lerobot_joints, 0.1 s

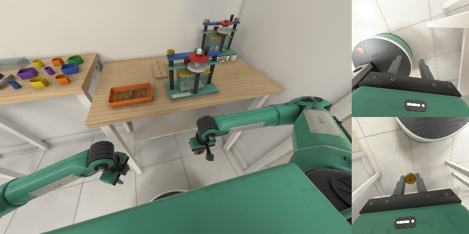R joints 71 54 -96 137 -114 84 -97, 361 -199 589, 0 0 -100, -2 100 0, 29. L joints 44 48 -70 139 -120 101 145, 335 173 588, -2 -1 -100, 89 -45 -1, 50. Torso joints 373. Base. Camera 130 -19 1162, 64 -16 -75, -24 -97 0
{"right_j1.pos": 70.8, "right_j2.pos": 54.0, "right_j3.pos": -96.4, "right_j4.pos": 136.6, "right_j5.pos": -113.8, "right_j6.pos": 83.7, "right_j7.pos": -96.7, "right_grip.pos": 26, "left_j1.pos": 44.0, "left_j2.pos": 47.9, "left_j3.pos": -69.5, "left_j4.pos": 139.0, "left_j5.pos": -120.5, "left_j6.pos": 100.9, "left_j7.pos": 145.5, "left_grip.pos": 45, "t1.pos": 373.3, "forward.pos": 0.0, "left.pos": 0.0, "turn_left.pos": 0.0}

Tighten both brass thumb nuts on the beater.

{"right_j1.pos": 70.4, "right_j2.pos": 53.9, "right_j3.pos": -96.8, "right_j4.pos": 136.4, "right_j5.pos": -114.4, "right_j6.pos": 83.4, "right_j7.pos": -96.7, "right_grip.pos": 0, "left_j1.pos": 43.6, "left_j2.pos": 47.9, "left_j3.pos": -69.9, "left_j4.pos": 138.6, "left_j5.pos": -121.1, "left_j6.pos": 100.5, "left_j7.pos": 145.3, "left_grip.pos": 45, "t1.pos": 397.6, "forward.pos": 0.0, "left.pos": 0.0, "turn_left.pos": 0.0}
